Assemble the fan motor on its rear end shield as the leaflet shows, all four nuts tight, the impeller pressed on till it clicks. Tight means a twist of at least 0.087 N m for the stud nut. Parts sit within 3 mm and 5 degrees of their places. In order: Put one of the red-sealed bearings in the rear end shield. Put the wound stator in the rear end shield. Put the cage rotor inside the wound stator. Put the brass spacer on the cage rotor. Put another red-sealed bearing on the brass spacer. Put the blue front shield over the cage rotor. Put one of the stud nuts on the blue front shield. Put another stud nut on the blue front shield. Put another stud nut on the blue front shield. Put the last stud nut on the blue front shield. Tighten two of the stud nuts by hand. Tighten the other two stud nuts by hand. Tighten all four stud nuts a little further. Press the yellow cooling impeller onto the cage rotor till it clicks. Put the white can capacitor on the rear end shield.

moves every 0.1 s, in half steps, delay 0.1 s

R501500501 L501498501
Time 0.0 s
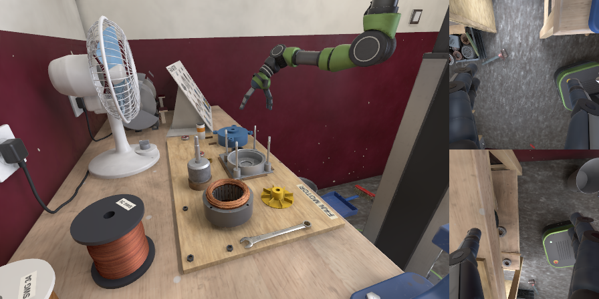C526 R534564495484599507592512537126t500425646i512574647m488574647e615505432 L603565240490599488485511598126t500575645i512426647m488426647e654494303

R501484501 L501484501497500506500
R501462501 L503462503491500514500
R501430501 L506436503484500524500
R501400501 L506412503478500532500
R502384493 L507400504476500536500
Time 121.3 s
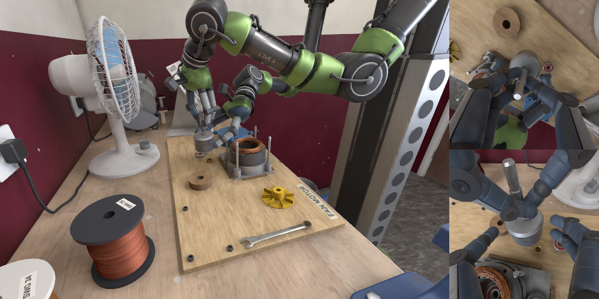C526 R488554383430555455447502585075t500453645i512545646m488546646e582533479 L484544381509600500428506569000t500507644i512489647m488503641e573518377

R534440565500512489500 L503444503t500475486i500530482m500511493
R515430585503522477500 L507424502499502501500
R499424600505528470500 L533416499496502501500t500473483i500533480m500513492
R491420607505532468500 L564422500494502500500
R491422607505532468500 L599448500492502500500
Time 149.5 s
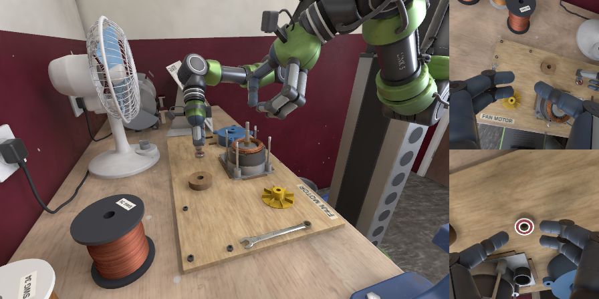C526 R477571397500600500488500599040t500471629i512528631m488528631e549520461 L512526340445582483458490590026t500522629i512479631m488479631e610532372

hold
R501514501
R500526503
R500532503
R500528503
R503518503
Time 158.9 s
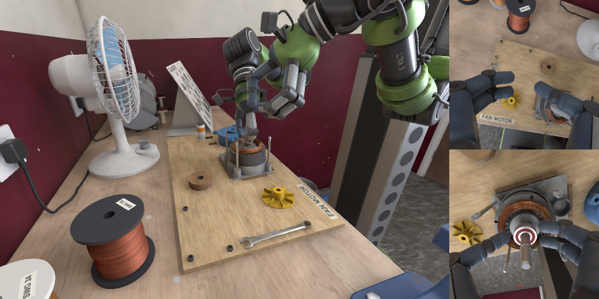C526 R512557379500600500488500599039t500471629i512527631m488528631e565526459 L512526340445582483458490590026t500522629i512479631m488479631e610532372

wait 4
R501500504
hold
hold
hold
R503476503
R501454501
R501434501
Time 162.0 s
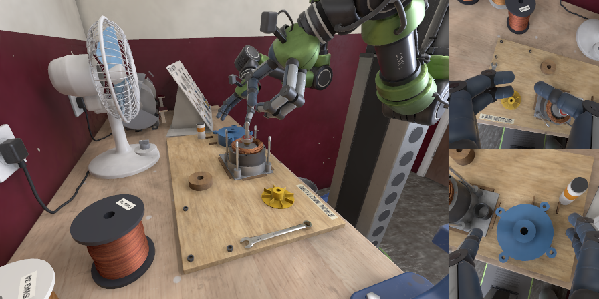C526 R505558425455582466440501580126t500428645i512571647m488571646e598533489 L512526341445582483458490590026t500522629i512479631m488479631e610532372

R501500501
hold
hold
R500514500
R501528499503502500500
R503542500
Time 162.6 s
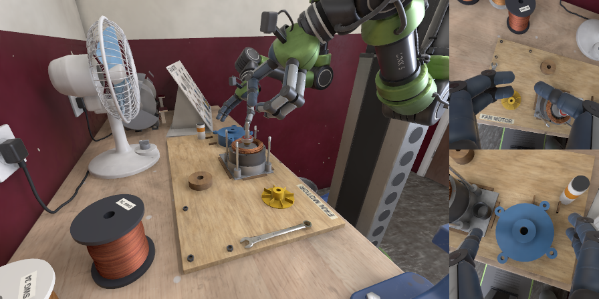C526 R505559425454582465440501580126t500428645i512571647m488571646e598533490 L512526341445582483458490590026t500522629i512479631m488479631e610532372

R503544500
R503540500
R503532500
hold
hold
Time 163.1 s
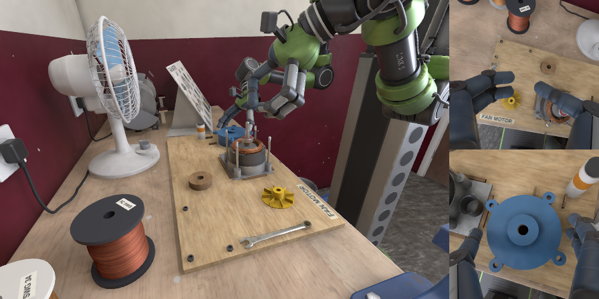C526 R505568425454582467441500581126t500428645i512571647m488571646e600533490 L512526341445582483458490590026t500522629i512479631m488479631e610532372

R501502501
R501500501t500504500i500496500m500495500
Rt500505500i500495500m500494500
Rt500505500i500495500
Rt500505500i500495500m500495500
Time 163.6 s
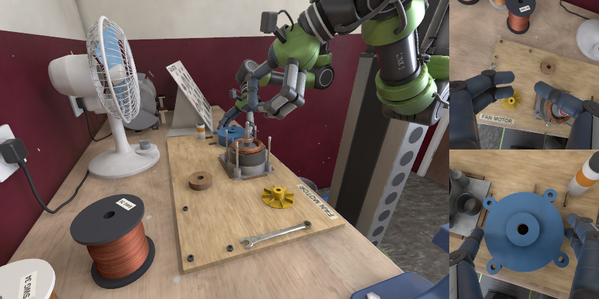C526 R505569425454582467441500581119t500431646i512568647m488567647e600533490 L512526341445582483458490590026t500522629i512479631m488479631e610532372

Rt500505500i500495500m500495500
Rt500504500i500495500m500495500
Rt500504500i500495500m500495500
Rt500499500i500495500m500495500
Rt500499500i500495500m500494500
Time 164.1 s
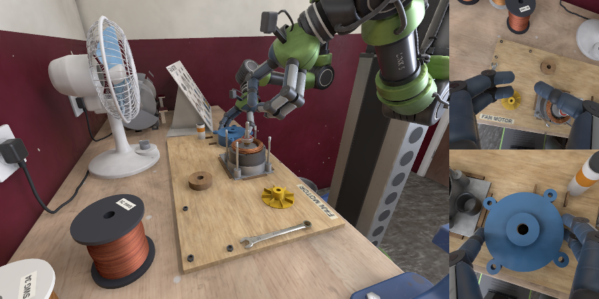C526 R505569425454582467441500581105t500437646i512560647m488559646e600533490 L512526341445582483458490590026t500522629i512479631m488479631e610532372

Ri500495500m500499500
Rt500505501i500498501m500497501
Rt500511501i500495501m500494501
Rt500517502i500491501m500489501
Ri500490501m500489501
Ri500488501m500487501
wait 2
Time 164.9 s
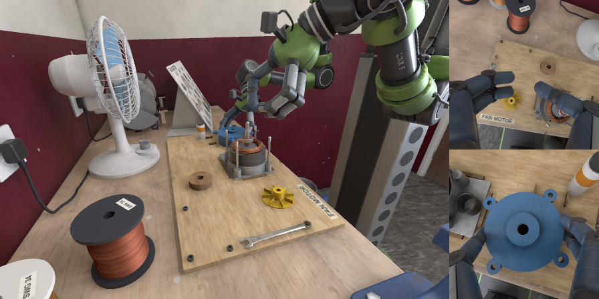C526 R505569425454582467441499581100t500440646i512557647m488557647e600533490 L512526341445582483458490590026t500522629i512479631m488479631e610532372

R501480501
R501458501
R501424499499504501500
R504398496500510500500
R509384475500514500500
R513386449500518500500
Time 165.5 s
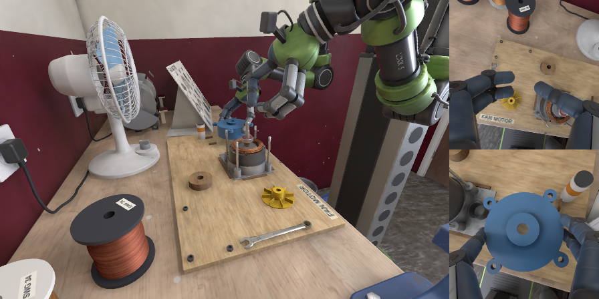C526 R505559425453582468443500582100t500440646i512557647m488557647e599533490 L512526341445582483458491590026t500522629i512479631m488479631e610532372

R518402417499520501500
R521418397497522500500
R524432386497522500500
R526438382497522500500
R527442380499522501500
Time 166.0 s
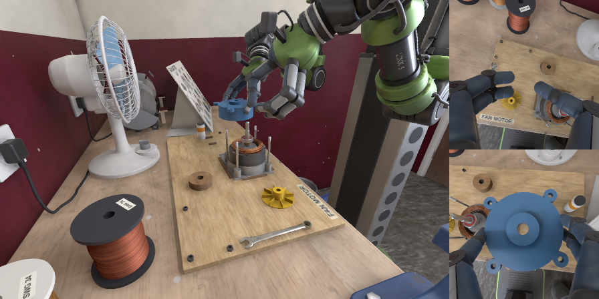C526 R508539408449582475456499590100t500440646i512557647m488557647e588533485 L512526341445582483458491590026t500522629i512479631m488479631e610532372

R526446385499522501500
R524462395497520500500
R519482410497518500500
R514506440497514500500
R509520469
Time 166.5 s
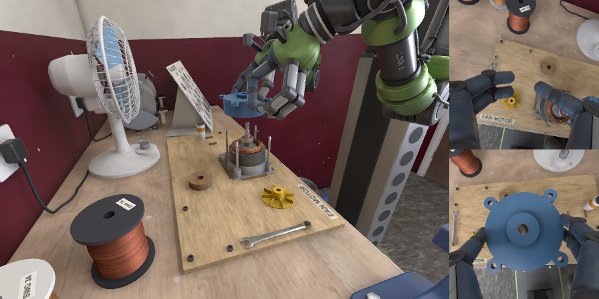C526 R512530384445582484471500596101t500439646i512557647m488557647e579531470 L512526340445582483458490590026t500522629i512479631m488479631e610532372

R506518492499504501500
hold
hold
hold
hold
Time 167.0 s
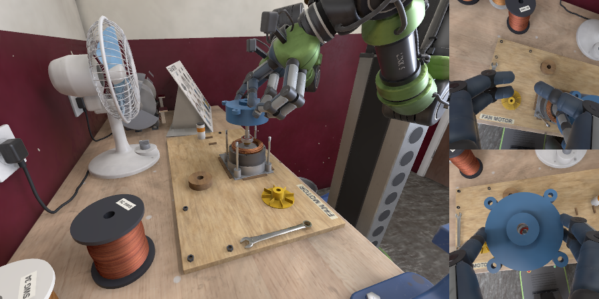C526 R513533380444582486475500597101t500439646i512557647m488557647e579531469 L512526341445582483458490590026t500522629i512479631m488479631e610532372

R501512501500498500500
R501526501
R501540504500498500500
R501544504
R503540503
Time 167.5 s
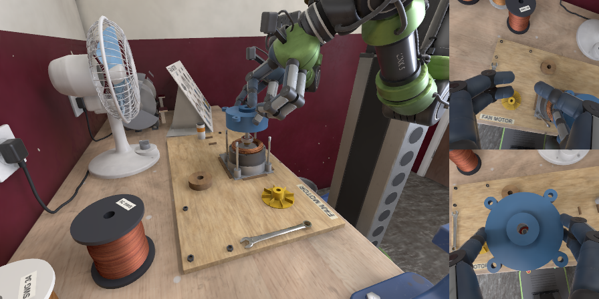C526 R513538379445582485474500597101t500439646i512557647m488557647e580531470 L512526340445582483458490590026t500522629i512479631m488479631e610532372

R503532503
hold
R503506503
hold
hold
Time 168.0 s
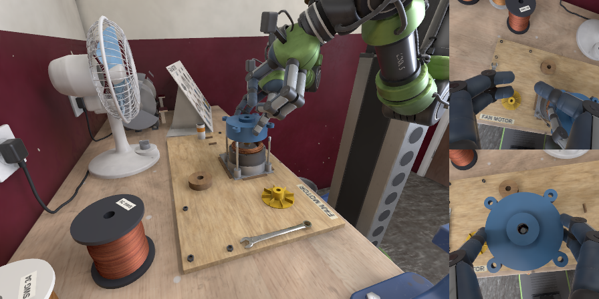C526 R513544380445582485474500597101t500439646i512557647m488557647e581532473 L512526340445582483458490590026t500522629i512479631m488479631e610532372

hold
R501498501
R501502501
R501506501
R503508503
R503508503
R503510503
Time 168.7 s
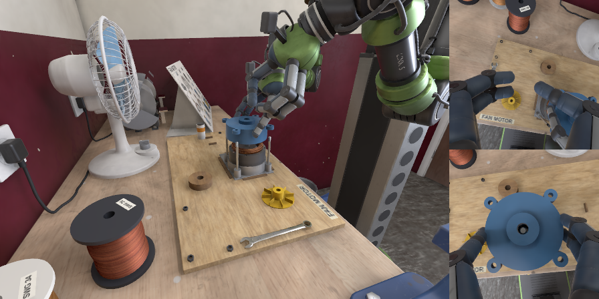C526 R513545380445582485474500597101t500439646i512557647m488557647e582532473 L512526340445582483458490590026t500522629i512479631m488479631e610532372

R503510503
R503510503
R501510501
R503510500
R503510500
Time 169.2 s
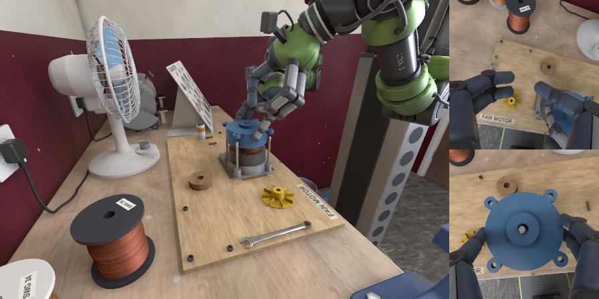C526 R513548380445582485474500597101t500439646i512557647m488557647e582532474 L512526340445582483458490590026t500522629i512479631m488479631e610532372

R503510503
R503510503
R503510503
R503510503
R503510503
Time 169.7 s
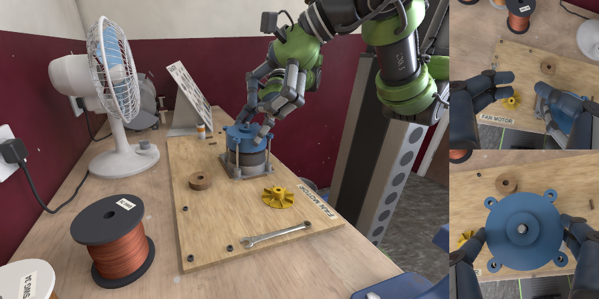C526 R513551380445582485474500597101t500439646i512557647m488557647e583532475 L512526340445582483458490590026t500522629i512479631m488479631e610532372

R501512501
R501510501
R501510501
R503510503
R503510503
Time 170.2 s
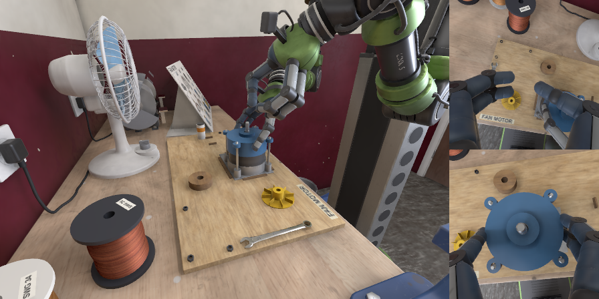C526 R513554380445582485474500597101t500439646i512557647m488557647e583533476 L512526340445582483458490590026t500522629i512479631m488479631e610532372

R501508501
hold
R501498501500500500500
hold
hold
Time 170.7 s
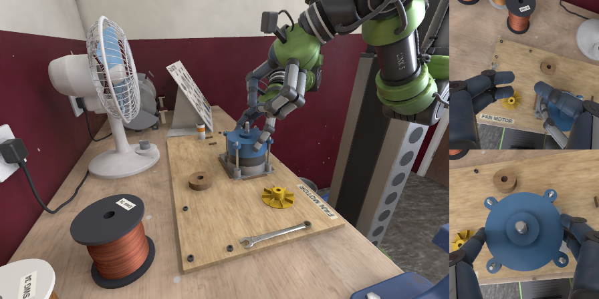C526 R513555380444582485474501597101t500439646i512557647m488557647e583533476 L512526341445582483458490590026t500522629i512479631m488479631e610532372

R501498501
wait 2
R501500501t500512501i500491501m500490501
Rt500504501i500497501m500496501
Rt500499500i500501500m500501500
R501500501501498499500t500498500i500502500m500502500
Rt500497500i500503500m500503500
Rt500496500i500504500m500504500
R500498503500500500500t500492500i500509500m500510500
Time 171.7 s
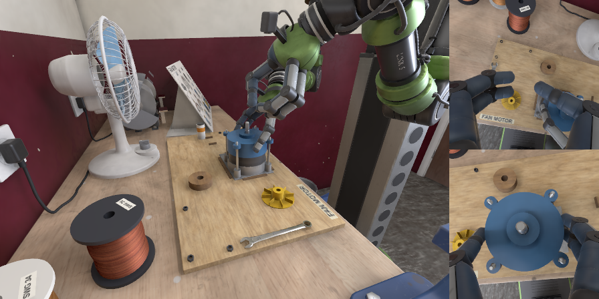C526 R513555379445582485473500596107t500436646i512560647m488560647e583533476 L512526340445582483458490590026t500522629i512479631m488479631e610532372

Rt500495500m500508500
hold
hold
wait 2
R501476501 L489514500502502493500i500501500m500501499
R500454506 L473534498503504486500t500497499i500502499m500503499
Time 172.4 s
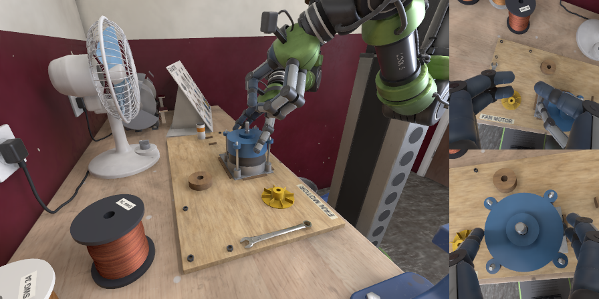C526 R513555380445582485474500596122t500430645i512569647m488569647e583533476 L512526340445582483458490590026t500522629i512479631m488479631e610532372

R484434526497504500500 L452558496505504479500t500499500i500501500m500501500
R466428554496506498500 L438576495506506472500t500497499i500502499m500502499
R448428579493508498500 L429588495507508466500t500499501i500501500m500501500
R439432596493510498500 L425592494508508465500t500499500
R436434602493510498500 L424594495507508463500t500497499i500503499m500503499
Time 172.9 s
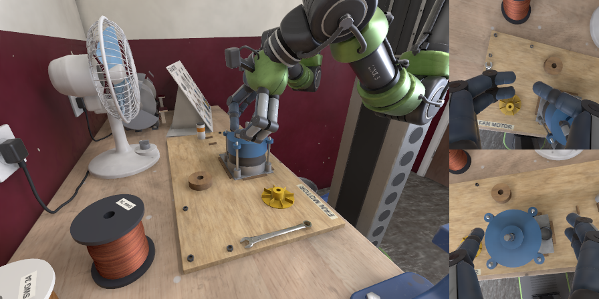C526 R508542387445582484476503597122t500430645i512569647m488569647e582532476 L502539339459591488460494591021t500520629i512481630m488481630e599529367

R436436599493510498500 L425594494508508465500t500499500i500501500m500501500
R444442589493510498500 L425594494508508465500t500500501
R451450576494510500500 L428590491508508465500t500501501i500499501m500499501
R463462560494508500500 L436580494506508469500
R473472545 L448566494506506475500
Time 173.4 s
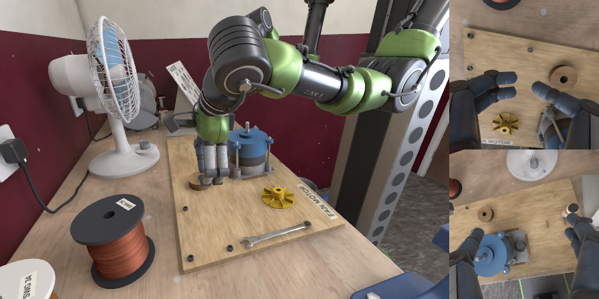C526 R495529407445582483483509598122t500430645i512569647m488569647e580532478 L486560337485599496465498594019t500519629i512483630m488483630e578518360

R485482525 L462550498505504482500
R494490514 L472536499502502487500
L486520500
hold
L501500501500500500500
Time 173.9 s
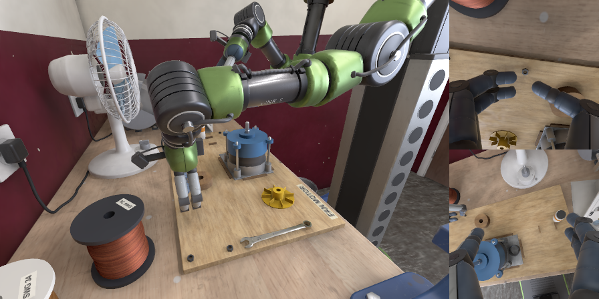C526 R491526412445582483485510598122t500430645i512569647m488569647e578532478 L477572337500600500467500595020t500519629i512482631m488482631e562505354

L501498501
hold
hold
L503510500500502500500
L503522500
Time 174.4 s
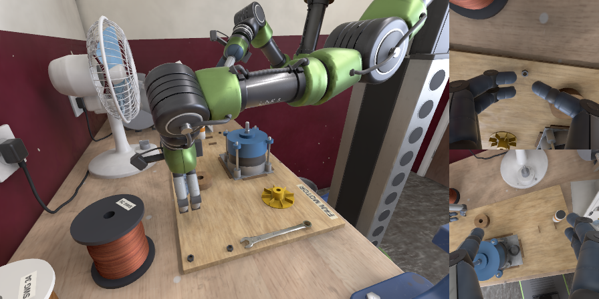C526 R491526412445582483485510598122t500430645i512569647m488569647e578532478 L477572337500600500468500595020t500519629i512482631m488482631e562504354

L503528500
L503526500
L501516501
hold
hold
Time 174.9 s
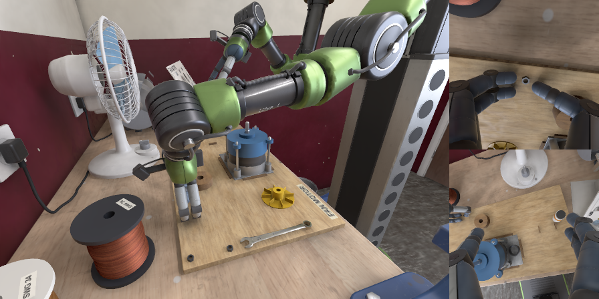C526 R491526412445582483485510598122t500430645i512569647m488569647e578532478 L477577336500600500468500595020t500519629i512482631m488482631e560502353

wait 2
L504500502
Lt500496500i500504500m500504500
Lt500495500i500505500m500505500
L504500502i500505500m500505500
Lt500496501i500505500m500505500
Lt500496501i500505500m500505500
